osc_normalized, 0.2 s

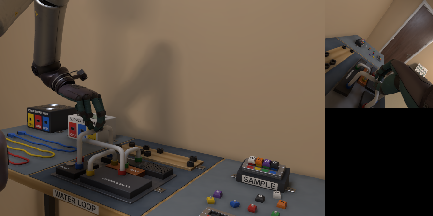R 437 185 122, 10 -34 -94, 26 -90 35, 9, tips 15 34 125, 23 58 125, 6 58 125, -10 41 60, -21 40 54. Camera 20 -558 328, 65 74 -17, 75 -66 4

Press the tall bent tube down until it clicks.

[-0.006, 0.003, 0.000, 0.000, 0.000, 0.000, 0.61, -0.001, -0.030, 0.002, -0.003, 0.030, 0.000, 0.000, 0.031, -0.002, 0.000, 0.000, 0.000, 0.000, 0.000, 0.000]
